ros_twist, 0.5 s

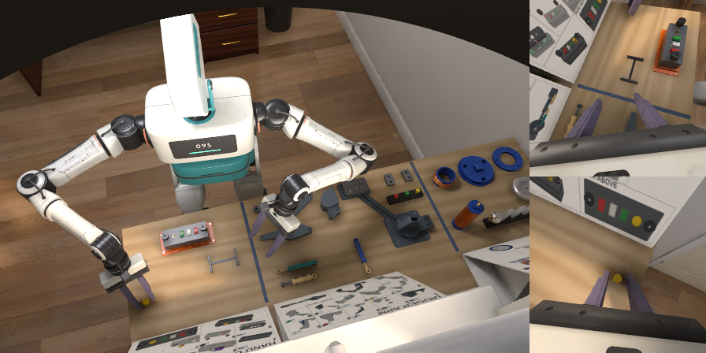R 526 -247 783, 38 17 -91, 41 -91 0, 39. L 416 141 851, 25 -43 -87, -86 -51 0, 75. Base. Camera 877 108 2062, -50 5 -86, 13 99 -2

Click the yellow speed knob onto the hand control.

right_twist: {linear: {x: 0.001, y: 0.001, z: -0.008}, angular: {x: 0.00, y: 0.00, z: 0.00}}
right_gripper: {position: 0.000}
left_twist: {linear: {x: 0.000, y: 0.000, z: 0.000}, angular: {x: 0.00, y: 0.00, z: 0.00}}
left_gripper: {position: 0.075}
cmd_vel: {linear: {x: 0.000, y: 0.000}, angular: {z: 0.000}}
